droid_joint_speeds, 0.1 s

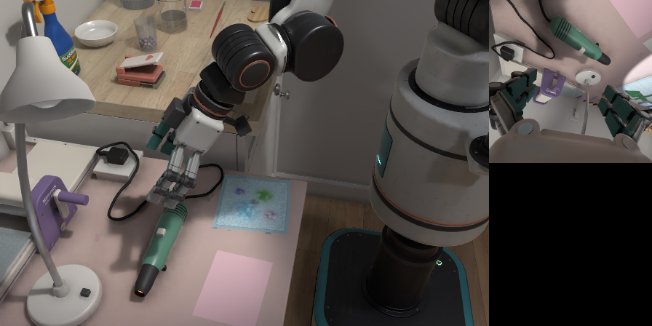R joints -40 30 152 -12 57 22, 541 371 178, 53 21 -82, -36 93 1, 120. Torso joints 108. Camera 278 893 724, 16 -72 -68, -98 -22 0

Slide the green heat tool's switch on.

done
